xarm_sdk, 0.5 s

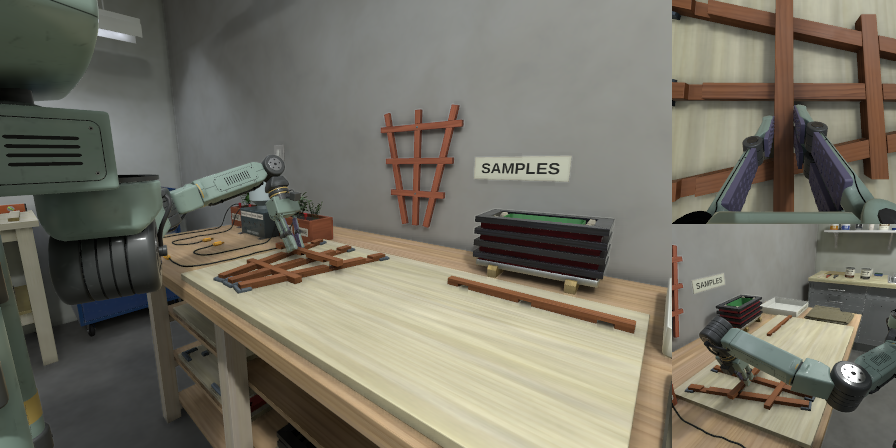R 723 257 65, 0 -44 -90, -100 -1 0, 21. Base. Camera 144 -514 311, 68 70 -19, 71 -70 -2
arm.set_servo_cartesian([723.2, 256.9, 65.1, -180.0, -26.1, -89.6])
arm.set_gripper_position(149)
base.move(0.0, 0.0, 0.0)

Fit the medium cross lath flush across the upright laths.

arm.set_servo_cartesian([723.4, 255.6, 60.1, -180.0, -26.1, -89.6])
arm.set_gripper_position(2)
base.move(-0.2, -0.1, 0.0)
